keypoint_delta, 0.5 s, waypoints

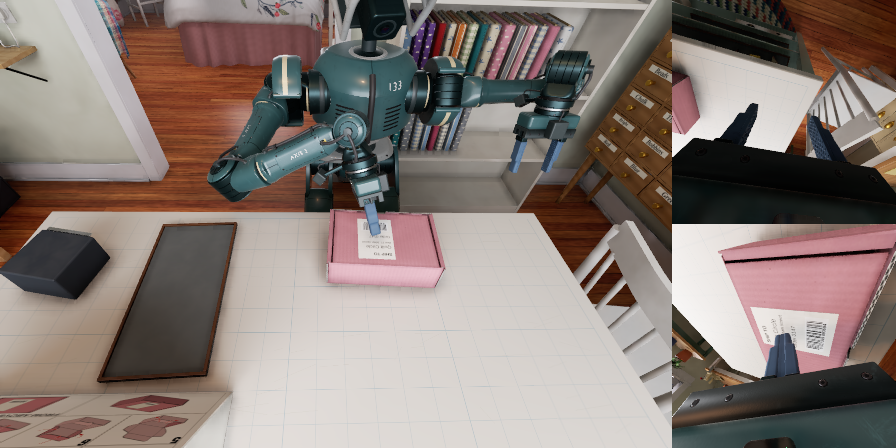R 96 481 430, 28 87 -41, -6 45 89, 0. L 472 429 589, 1 96 -27, 100 0 6, 70. Base. Camera 584, 2 74 68, 100 -3 0

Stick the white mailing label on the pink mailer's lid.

R500504511501501501501501501 L500500500
